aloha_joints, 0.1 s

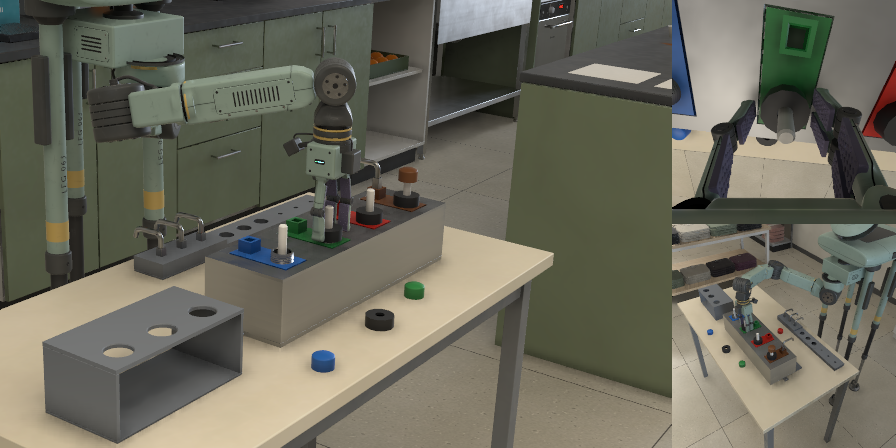R joints 61 101 -78 94 -78 101 -153, 734 -116 142, 0 0 -100, -13 99 0, 58. Torso joints 598. Base. Camera 1715 -1606 753, -51 79 -32, 83 56 5
[1.066, 1.768, -1.364, 1.638, -1.353, 1.759, -2.662, 0.48, 0.598, 0.000, 0.000, 0.000]

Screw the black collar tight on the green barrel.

[1.068, 1.776, -1.372, 1.638, -1.345, 1.750, -2.532, 0.33, 0.598, 0.000, 0.000, 0.000]
